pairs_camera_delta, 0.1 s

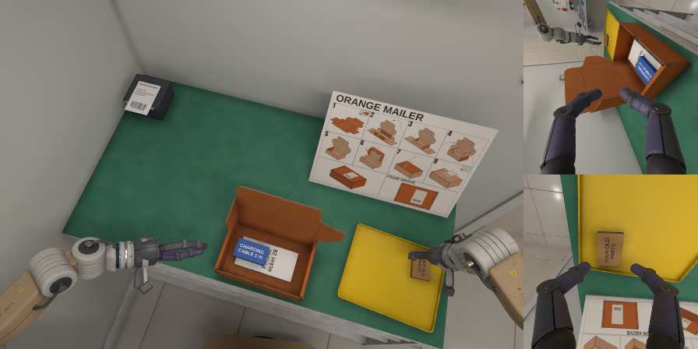R 441 227 1016, 3 28 96, -97 -20 9, 61, tips 0 -39 146, 0 38 147. L -148 175 906, 92 0 38, -34 45 83, 26, tips 0 21 146, 0 -21 147. Base. Camera 1896, 0 -41 -91

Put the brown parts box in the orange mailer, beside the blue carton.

R: position x=+0 y=+1 z=+4 grip=-4 thumb thumb_x=+0 thumb_y=+3 thumb_z=+0 index index_x=+0 index_y=-4 index_z=-1 | L: grip=+1 thumb thumb_x=+0 thumb_y=+0 thumb_z=-1 index index_x=+0 index_y=+0 index_z=+0 | base forward=+0 left=+0 turn_left=+0.0
